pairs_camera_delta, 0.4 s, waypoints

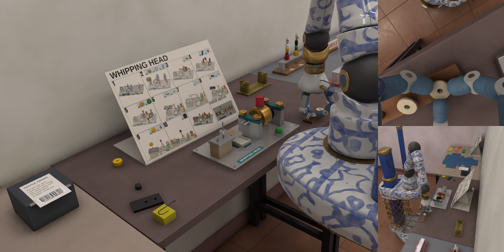R 393 -33 1250, 10 89 45, -96 -4 29, 18, tips 0 -18 133, 14 8 133, -15 8 133. Base. Camera 581, -9 -89 -45

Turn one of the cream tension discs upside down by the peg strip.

position x=-1 y=-4 z=-2 grip=-15 thumb thumb_x=+0 thumb_y=+3 thumb_z=-1 index index_x=-5 index_y=-2 index_z=-3 middle middle_x=+6 middle_y=-3 middle_z=-3 | base forward=+0 left=+0 turn_left=+0.0
